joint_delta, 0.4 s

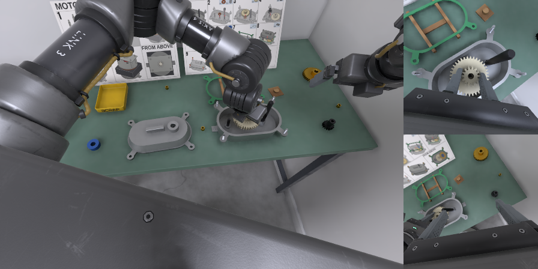R joints 127 33 -118 128 -64 -10 -4, 529 -219 256, 50 5 -86, 9 -100 0, 110. L joints 96 0 -111 105 -63 -27 -10, 519 -31 82, 44 -19 -88, -39 -92 0, 39. Torso joints 764. Base. Head 16 60. Camera 114 18 593, 48 14 -87, 27 -96 0

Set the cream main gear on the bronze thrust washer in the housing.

R500500500501500500501500 L465496480479520471478490 B500500500
